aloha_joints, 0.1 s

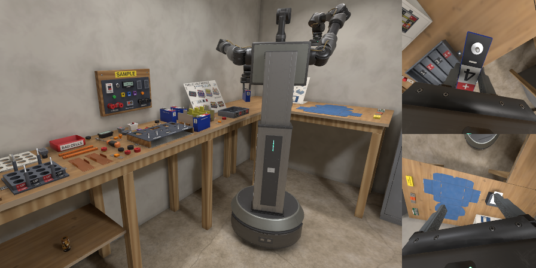R joints 144 24 -136 86 -77 49 137, 536 -305 1332, 0 0 -100, 0 100 0, 110. L joints 107 32 -118 117 -67 4 9, 467 230 1032, 0 0 -100, 27 -96 0, 40. Torso joints 840. Base. Camera -1724 93 1321, 92 23 -30, 24 -97 0
[1.859, 0.551, -2.056, 2.049, -1.171, 0.066, 0.159, 0.36, 2.522, 0.414, -2.381, 1.502, -1.351, 0.859, 2.394, 1.00, 0.840, 0.000, 0.000, 0.000]

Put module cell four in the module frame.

[1.879, 0.664, -2.057, 2.234, -1.198, 0.013, 0.701, 0.27, 2.525, 0.421, -2.378, 1.512, -1.350, 0.854, 2.398, 1.00, 0.841, 0.000, 0.000, 0.000]
